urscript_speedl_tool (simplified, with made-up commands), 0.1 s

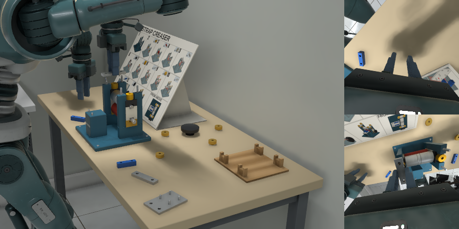R -178 385 1405, 1 100 0, 48 0 -88, 19. L -312 527 1589, 0 100 0, 38 1 93, 30. Base. Camera 576, 0 35 94, 100 -1 0

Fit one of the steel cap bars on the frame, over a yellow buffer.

right: speedl(in_tool([0.009, 0.007, 0.021, -0.01, -0.12, 0.00]), a=5)
right: rq_move(230)
left: speedl(in_tool([0.000, 0.000, 0.000, 0.00, 0.00, 0.00]), a=5)
left: rq_move(186)
set_base([0.000, 0.000, 0.00])
